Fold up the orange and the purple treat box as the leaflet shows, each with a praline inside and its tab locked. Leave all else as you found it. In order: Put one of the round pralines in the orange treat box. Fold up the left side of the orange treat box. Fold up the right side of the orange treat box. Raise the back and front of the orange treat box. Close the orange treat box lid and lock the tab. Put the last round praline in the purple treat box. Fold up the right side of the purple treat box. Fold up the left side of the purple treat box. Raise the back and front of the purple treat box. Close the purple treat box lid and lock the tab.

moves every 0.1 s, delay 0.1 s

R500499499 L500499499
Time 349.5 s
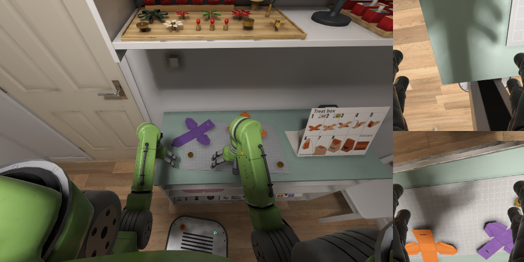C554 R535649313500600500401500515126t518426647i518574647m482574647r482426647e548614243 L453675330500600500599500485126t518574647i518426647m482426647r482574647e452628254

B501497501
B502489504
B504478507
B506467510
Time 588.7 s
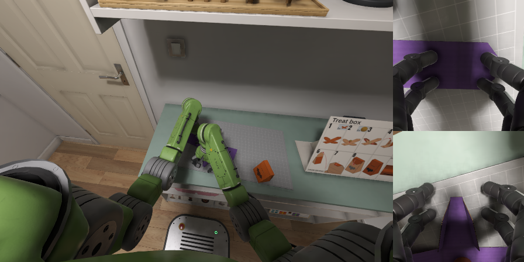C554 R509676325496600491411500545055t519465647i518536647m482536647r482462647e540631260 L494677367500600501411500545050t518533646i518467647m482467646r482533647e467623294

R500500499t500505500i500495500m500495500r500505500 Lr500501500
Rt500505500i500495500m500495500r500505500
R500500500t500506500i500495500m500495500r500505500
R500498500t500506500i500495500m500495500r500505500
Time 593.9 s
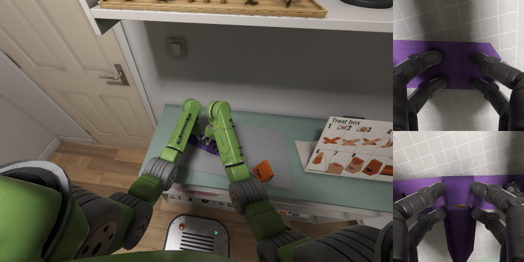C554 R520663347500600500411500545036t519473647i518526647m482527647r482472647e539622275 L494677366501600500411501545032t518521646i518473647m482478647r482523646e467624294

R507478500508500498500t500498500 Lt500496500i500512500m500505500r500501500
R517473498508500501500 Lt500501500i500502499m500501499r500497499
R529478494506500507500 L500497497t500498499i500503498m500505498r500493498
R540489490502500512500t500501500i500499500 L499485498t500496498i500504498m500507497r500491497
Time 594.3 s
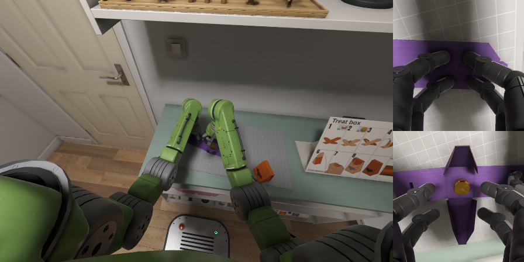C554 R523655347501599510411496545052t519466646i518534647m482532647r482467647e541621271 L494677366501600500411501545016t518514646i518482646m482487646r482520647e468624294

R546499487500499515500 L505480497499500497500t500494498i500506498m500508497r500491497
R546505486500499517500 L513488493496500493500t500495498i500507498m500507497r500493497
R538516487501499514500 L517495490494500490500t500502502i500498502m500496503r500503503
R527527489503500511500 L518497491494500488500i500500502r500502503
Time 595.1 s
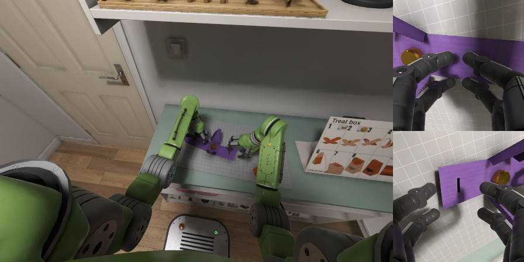C554 R549664338467593516417463542050t519467646i518533647m482533647r482467647e554632257 L505671361522597489413525543009t518512647i518486646m482489646r482512646e466620295

R500500499501500500500 L513498492495500491500t500501500i500501501
L506498496
L501499499
Lr500500501
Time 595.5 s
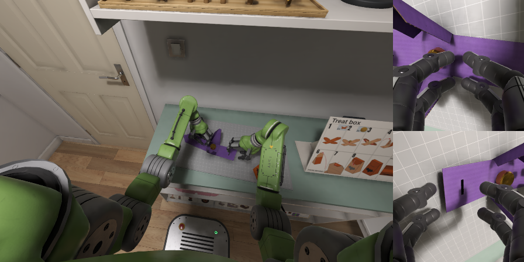C554 R550665338466593517417462542050t519467646i518533647m482533647r482467647e554631256 L511670358534593483417538541009t518512647i518487647m482489646r482512646e466620295

hold
hold
R500510498t500503500i500496500m500497500r500504500 L502507497
R500520498t500505500i500495500m500495500r500505500 L505514496
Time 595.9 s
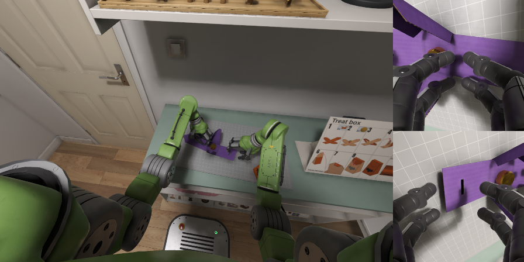C554 R550666338466593517417462542050t519467646i518533647m482533647r482467647e554631256 L511671358534593483417538541009t518512647i518488647m482489646r482512647e466620295

R501520498i500495500m500495500r500505500 L505514496
R501515498t500505500i500494500m500495500r500505500 L504510497501501500500
R500510498t500505500i500495500m500495500r500505500 L502507497
R499506499t500501500i500498500m500498500r500502500 L501505498
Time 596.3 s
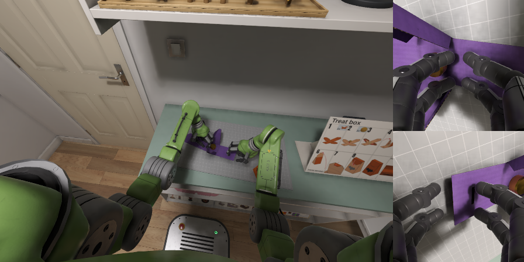C554 R550674338466593517417462542038t519473646i518527647m482527647r482473647e554634254 L513676356533593483417537542008t518512647i518488647m482489646r482512647e467622294

R496503501t500504499i500493498m500493498r500508498
R493501503t500502500i500499500m500499500r500501500 L500503498
R493499503t500503500i500495499m500496499r500504499 Lr500501500
R493498503t500500501i500502501m500502501r500498501
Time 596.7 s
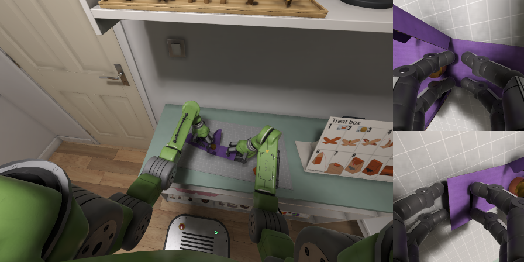C554 R548675339466593517417462542030t519476646i518522646m482523646r482478646e553634255 L514677357533593483417537542007t519510646i518488647m482489646r482511647e467623295

R494496502 Lt500503501r500502500
R495494502 Lt500503502
R495488502500500499500i500501500 Lt500504502
R495485502499500498500
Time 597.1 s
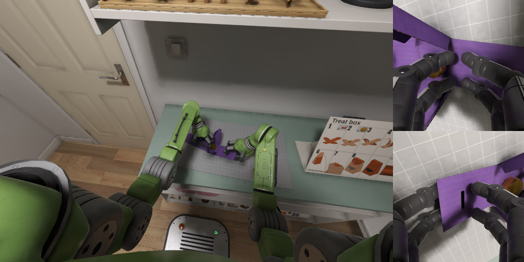C554 R546674340467593517417463542031t519476647i518524647m482524647r482476647e553634256 L514677357533593483417537542007t519510646i518488647m482489646r482512646e467623294

R497489501
Lt500505502
hold
hold
R497493501500500499500t500506500i500495500m500495500r500505500 Lt500506502
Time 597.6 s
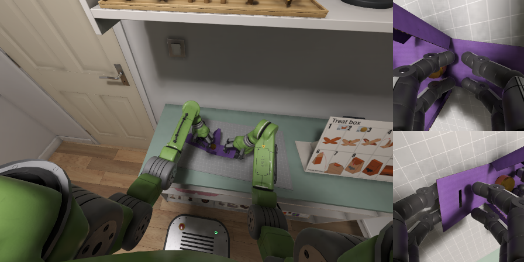C554 R545670341468593516417464542031t519476647i518524647m482524647r482476647e553633257 L514677357533593483417537542007t519511646i518488647m482489646r482512646e467623295

R494487502 Lr500500501
R492483503499500499500t500506500i500495500m500495500r500506500
R491483504t500506500i500495500m500495500r500506500 Lt499506503
R491484504t500506500i500495500m500495500r500506500
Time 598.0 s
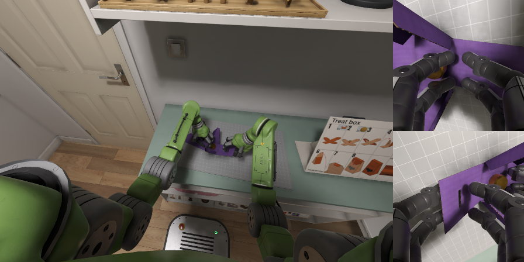C554 R543665342469594516416466542021t519482647i518519647m482520647r482481647e552631259 L514677357533593483417537542008t519511646i518488647m482489646r482512647e467623295

R492486503t500506500i500495500m500495500r500506500 Lr500501500
R492487503t500506500i500495500m500495500r500506500
R492488504t500506500i500495500m500495500r500506500
R492489504t500506500i500495500m500495500r500506500 Lt500507503
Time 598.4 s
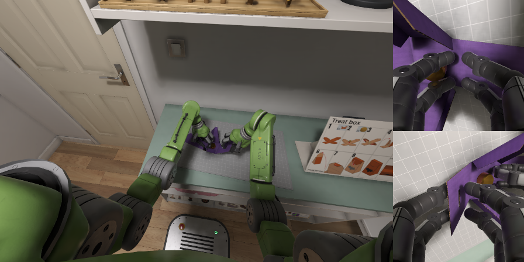C554 R539659343470594515416466543009t519489647i518514647m482514647r482487647e552629263 L514676357533593483417537542007t518511646i518488647m482489646r482512647e467623295

R492490503t500505500i500495500m500495500r500506500
R493491503i500495500m500495500r500505500
R494493503i500494500m500495500
R494494502t500504498i500496498m500496498r500504498 Lt500508503
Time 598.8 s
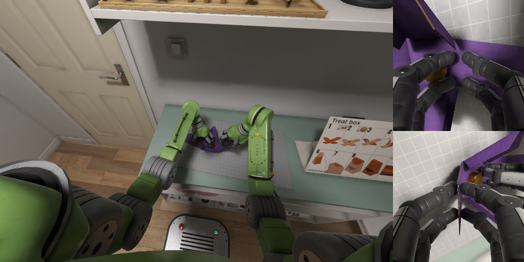C554 R536655345470594515416466543000t519494648i518509647m482509647r482494647e551627265 L514676357533593483417537542007t518511647i518488647m482489646r482512647e467623295

R493493503t500508496i500492496m500492496r500509495 Lt500508502m500499500
R489492505499500498500t500512494i500488493m500488493r500514492
R485491507499500497500i500487493m500487493 Lm500498501
R483490508r500512494 Li500499500
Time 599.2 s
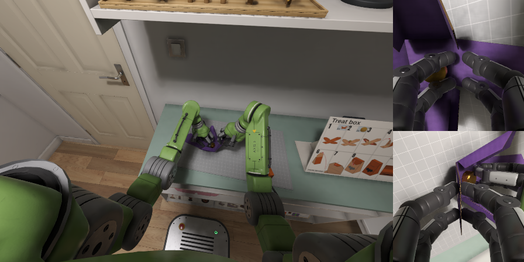C554 R533653347471595514416467543000t519495647i518508647m482508647r482495646e550625268 L514676357534593483417537542006t519511646i518489646m482490646r482512647e467623295

R484491508500500499500t500509495m500487494 L500504497m500497502
R488493506 Li500497501m500496502
R491495504 Lm500495502
R495497502 Li500496501m500494502
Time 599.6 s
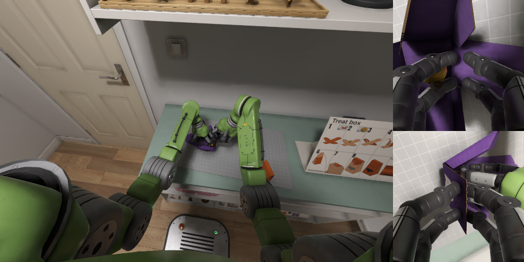C554 R526650350473595513415470543000t519496646i518508647m482508647r482496646e547623272 L514676357534593484418538542006t518513647i518490646m482491646r482512647e467623294

R497499500 Li500496501m500493502
R502502498 Li500495501
R507505496 Li500495502m500493502
R510508494 Lm500493502
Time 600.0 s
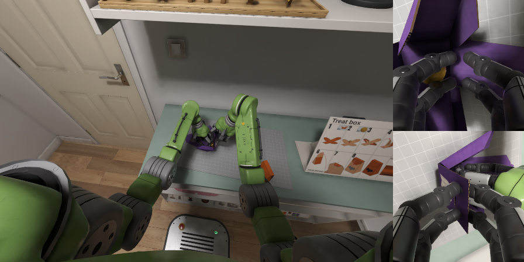C554 R525650351473595514415470543000t519496646i518509647m482509647r482496646e547623272 L514676357534593483417538542008t518513646i518489646m482490646r482512647e467623294

R511509494
R509509495t500508497i500485493m500486493 Li500501500m500501500
R506507496 Lt500505502i500502499m500504499
R504506497
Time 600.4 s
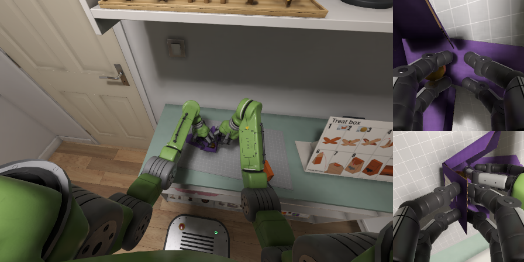C554 R529653349473595514415469543000t519496646i518508647m482508647r482496646e548625270 L514676357533593484417537542012t518513647i518485648m482484648r482512647e467622295

R504505498m500486493r500510495 Lt500504502i500502499
R504504498
R503503497
R503502497
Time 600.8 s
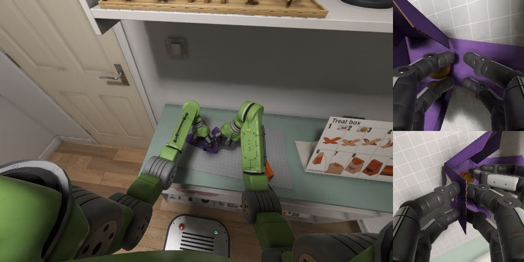C554 R531655348473595514415469543000t519496646i518508647m482508646r482496646e549626268 L514676357533593484417537542009t518513646i518488647m482487647r482512647e467622295

R503502498
R504501498
R505499497 Lt500504503
R509499495
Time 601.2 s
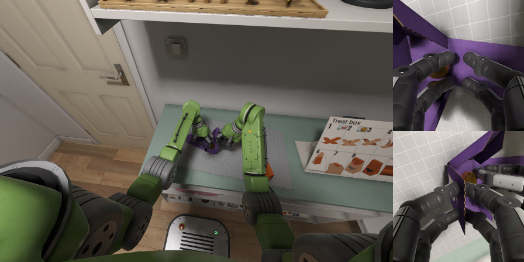C554 R532656347473595514415469543000t519496646i518508647m482508646r482496646e549627267 L514676357533593484417537542009t518513646i518488647m482487647r482512647e467622295

R514501492
R516504491 Lt500504502
R514506492
R509504495
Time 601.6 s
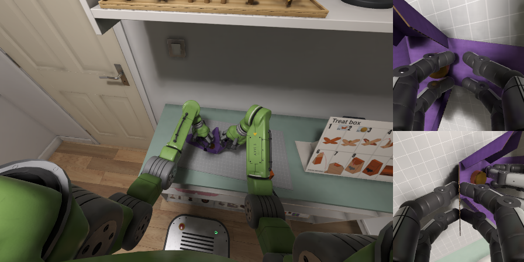C554 R538657344473595514415469543000t519495647i518507646m482507646r482495646e551627264 L514676357533593483417537542008t518512647i518488647m482487647r482512647e467622295

Lt500504501
hold
hold
R500500500
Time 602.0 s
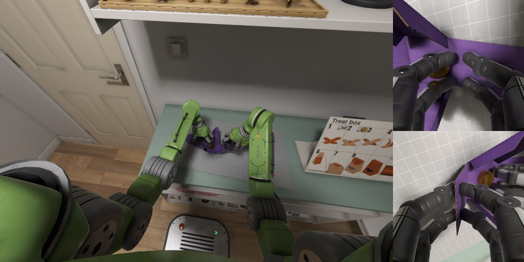C554 R540658343472595514415469543000t519495647i518507646m482507646r482495646e552628263 L514676357533593483417537542008t518512647i518488647m482487647r482512647e467622295

Rt500507497i500490496m500491496r500509497
Rt500502499i500497499m500497499r500503499
Rt500499500i500501500m500501500r500499500
Rt500499500i500501500m500501500
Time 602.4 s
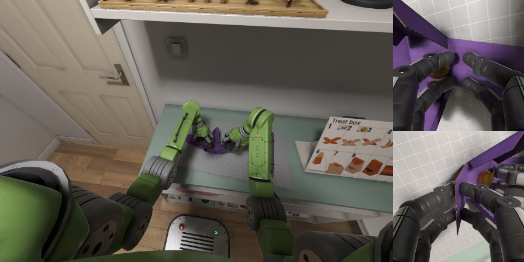C554 R540658343473595514415469543000t519494647i518508646m482508646r482494647e551628263 L514676357533593484417537542008t518512647i518488647m482487647r482512647e467622295

Rt500498500i500502500m500502500r500498500
Rt500498500i500502500m500502500r500498500
Rt500493500i500506500m500506500r500494500
Rt500493499i500506500m500506500r500493500
Ri500504500m500504500 Lt501503501
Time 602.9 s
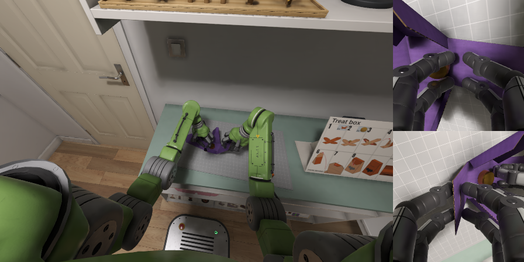C554 R540658343473595514415469543007t519489647i518512646m482512646r482490647e551628263 L514676357533593483417537542008t518512647i518488647m482487647r482512647e467622295

hold
R501497498500499500500
R507485495502494499500
R512474493504487498500 Lt500504502
